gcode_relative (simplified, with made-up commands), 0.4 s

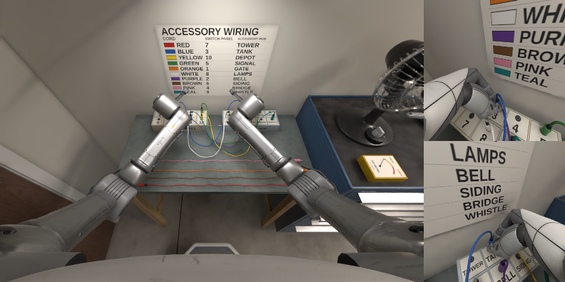R 768 -138 80, 36 34 -87, 70 -72 1, 0, tips 17 40 135, 17 62 136, 7 49 68, -12 47 60. L 766 160 83, 36 -35 -86, -70 -71 0, 1, tips 16 -38 135, 17 -61 137, 7 -48 69, -11 -47 61. Base. Head 0 54. Camera 128 1 703, 58 0 -81, 0 -100 0

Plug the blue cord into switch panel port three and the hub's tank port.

T1 G91 G1 X-1.2 Y0.9 Z-3.9
T1 M100 (thumb) 2.2 16.5 -9.6
T1 M100 (index) 3.9 -16.1 -11.0
T1 M100 (ring) 0.0 -1.1 1.1
T2 G91 G1 X-0.6 Y-0.5 Z-4.3 A0.0 B0.0 C0.0 S0.3
T2 M100 (thumb) 3.0 -21.6 -11.4
T2 M100 (index) 4.7 21.6 -12.7
T2 M100 (ring) 0.0 0.0 1.1
